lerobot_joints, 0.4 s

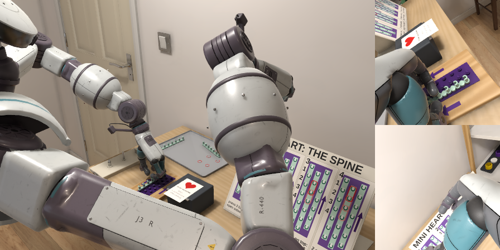R joints 86 56 -39 126 -122 89 -56, 699 -198 455, 41 67 -62, 67 -68 -30, 46, tips 20 13 152, 21 103 153, 9 54 93. L joints 118 62 -124 119 94 -33 -29, 540 207 41, -3 8 -100, -25 97 8, 2, tips 24 -42 133, 27 -73 133, 9 -54 93. Torso joints 478. Camera 20 -893 832, 48 76 -44, 83 -55 -5
{"right_j1.pos": 86.5, "right_j2.pos": 56.4, "right_j3.pos": -38.7, "right_j4.pos": 126.3, "right_j5.pos": -122.0, "right_j6.pos": 89.5, "right_j7.pos": -56.1, "right_grip.pos": 38, "right_thumb_x.pos": 19.8, "right_thumb_y.pos": 12.8, "right_thumb_z.pos": 152.0, "right_index_x.pos": 21.1, "right_index_y.pos": 103.4, "right_index_z.pos": 152.8, "right_middle_x.pos": 8.5, "right_middle_y.pos": 54.4, "right_middle_z.pos": 92.9, "left_j1.pos": 117.7, "left_j2.pos": 62.3, "left_j3.pos": -124.2, "left_j4.pos": 118.5, "left_j5.pos": 94.0, "left_j6.pos": -32.8, "left_j7.pos": -28.8, "left_grip.pos": 1, "left_thumb_x.pos": 24.4, "left_thumb_y.pos": -41.5, "left_thumb_z.pos": 133.2, "left_index_x.pos": 27.3, "left_index_y.pos": -72.8, "left_index_z.pos": 132.5, "left_middle_x.pos": 8.8, "left_middle_y.pos": -54.2, "left_middle_z.pos": 92.8, "t1.pos": 477.5}

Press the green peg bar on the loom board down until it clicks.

{"right_j1.pos": 86.7, "right_j2.pos": 56.2, "right_j3.pos": -38.8, "right_j4.pos": 126.2, "right_j5.pos": -122.1, "right_j6.pos": 89.6, "right_j7.pos": -56.1, "right_grip.pos": 38, "right_thumb_x.pos": 19.7, "right_thumb_y.pos": 12.8, "right_thumb_z.pos": 151.9, "right_index_x.pos": 21.1, "right_index_y.pos": 103.5, "right_index_z.pos": 152.8, "right_middle_x.pos": 8.6, "right_middle_y.pos": 54.3, "right_middle_z.pos": 92.9, "left_j1.pos": 116.9, "left_j2.pos": 62.0, "left_j3.pos": -124.5, "left_j4.pos": 118.0, "left_j5.pos": 93.3, "left_j6.pos": -32.4, "left_j7.pos": -28.7, "left_grip.pos": 3, "left_thumb_x.pos": 24.4, "left_thumb_y.pos": -41.4, "left_thumb_z.pos": 133.2, "left_index_x.pos": 25.4, "left_index_y.pos": -78.7, "left_index_z.pos": 138.7, "left_middle_x.pos": 8.8, "left_middle_y.pos": -54.4, "left_middle_z.pos": 92.3, "t1.pos": 476.9}
